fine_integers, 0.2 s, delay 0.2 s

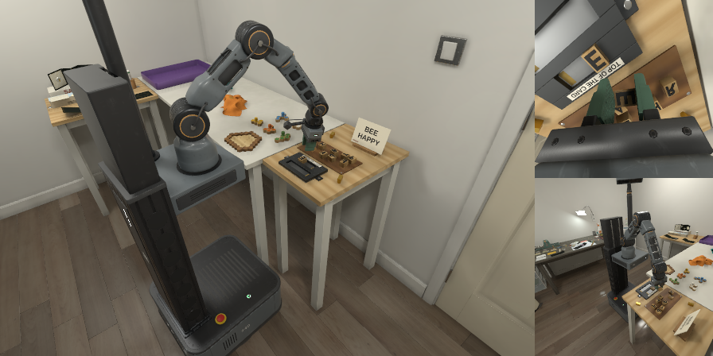R 495 -121 67, 0 19 -98, 48 86 17, 29. Base. Camera -315 -840 702, 51 63 -59, 75 -66 -5
49459,-12121,6708,-7608,-29815,-2899,2856,0,0,0

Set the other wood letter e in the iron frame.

47437,-13824,6581,3689,-30579,2195,0,1,0,-2
